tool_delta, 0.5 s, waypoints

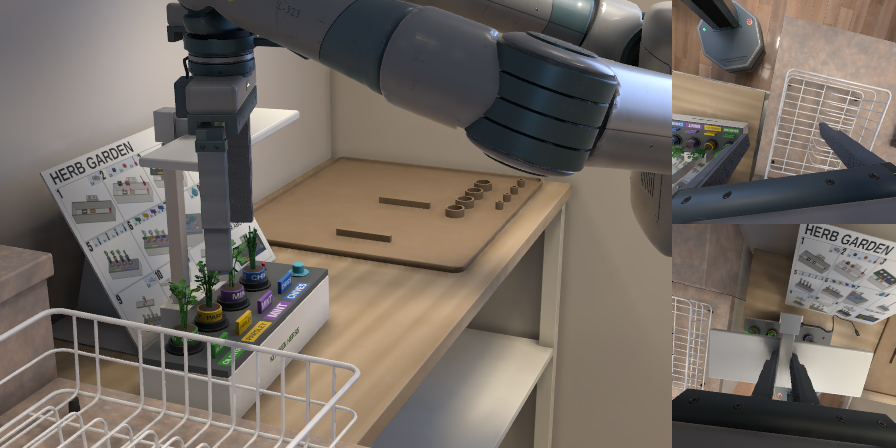R -169 343 1384, 0 100 -1, 34 1 94, 21. L -112 366 1020, 0 100 0, -7 0 -100, 128. Base. Camera 697, -1 33 94, 100 2 0

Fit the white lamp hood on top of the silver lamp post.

R499500506499500500491 L500500500500500500500 B500500500
